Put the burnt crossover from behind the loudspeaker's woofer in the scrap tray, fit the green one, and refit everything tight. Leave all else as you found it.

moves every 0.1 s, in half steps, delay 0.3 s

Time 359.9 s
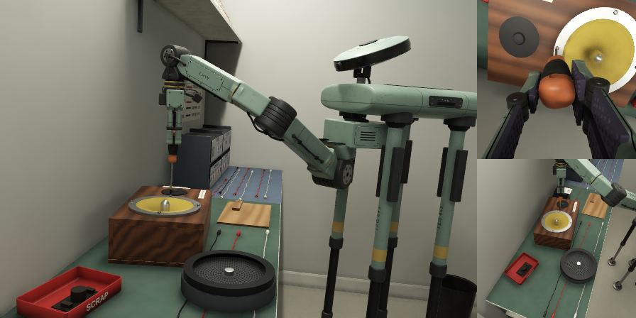C508 R450533563501600501546500411031e527509535

R496498501500376500500
R496498499500378500500
R497500497500378500500e505492503
R497500497500378500500e500500500
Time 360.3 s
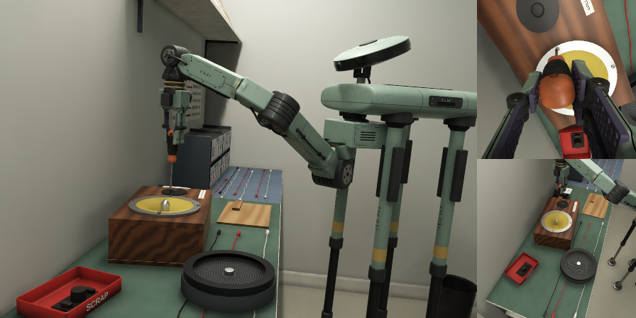C508 R449532563500600501597500475031e529506537

R497500497500380500500e498504499
R499500498500378500500e500500500
R501500498500378500500e500500500
R501500496500378500500e501500498
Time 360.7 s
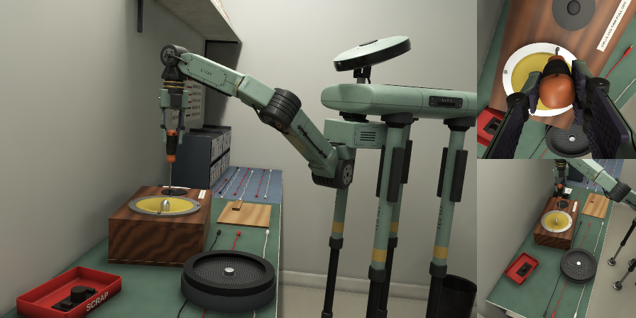C508 R449533562499600501582500557031e529505537

R501500496500380500500e501500498
R501500496500378500500e500500500
R501500496500380500500e500500500
R503500497500378500500e501500498
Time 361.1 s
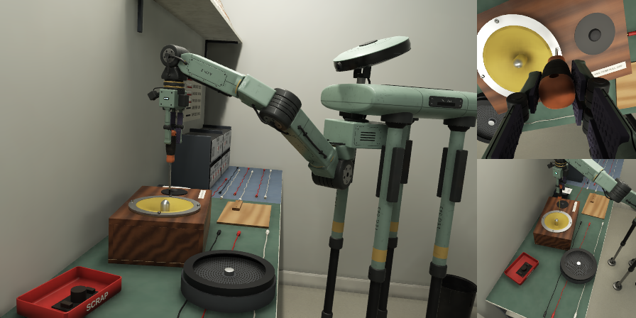C508 R449533562499600500510500599031e530505537

R502498499500380500500e500498500
R504500499500378500500e501500498
R504500501500380500500e500500500
R504502501500386500500e500500500
